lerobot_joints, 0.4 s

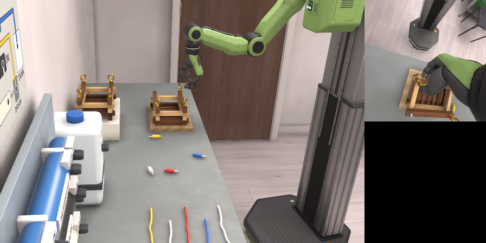R joints 35 -3 74 -109 -151, 588 -168 135, 53 -25 -81, -71 40 -58, 25, tips 15 27 124, 23 66 125, 6 66 125, -10 40 66. Torso joints 871. Base. Camera 1124 1484 784, -28 -86 -43, -96 29 5
{"j1.pos": 34.9, "j2.pos": -2.8, "j3.pos": 73.7, "j4.pos": -108.8, "j5.pos": -150.5, "grip.pos": 26, "thumb_x.pos": 14.7, "thumb_y.pos": 26.8, "thumb_z.pos": 124.1, "index_x.pos": 23.5, "index_y.pos": 66.3, "index_z.pos": 125.5, "middle_x.pos": 6.3, "middle_y.pos": 66.4, "middle_z.pos": 125.1, "ring_x.pos": -10.0, "ring_y.pos": 40.1, "ring_z.pos": 65.5, "t1.pos": 870.6, "forward.pos": 0.0, "left.pos": 0.0, "turn_left.pos": 0.0}

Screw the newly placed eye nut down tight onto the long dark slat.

{"j1.pos": 34.4, "j2.pos": -1.4, "j3.pos": 72.5, "j4.pos": -107.0, "j5.pos": -169.6, "grip.pos": 26, "thumb_x.pos": 14.6, "thumb_y.pos": 27.0, "thumb_z.pos": 124.3, "index_x.pos": 22.9, "index_y.pos": 66.3, "index_z.pos": 125.4, "middle_x.pos": 5.6, "middle_y.pos": 67.2, "middle_z.pos": 125.9, "ring_x.pos": -10.0, "ring_y.pos": 40.1, "ring_z.pos": 65.6, "t1.pos": 870.6, "forward.pos": 0.0, "left.pos": 0.0, "turn_left.pos": 0.0}
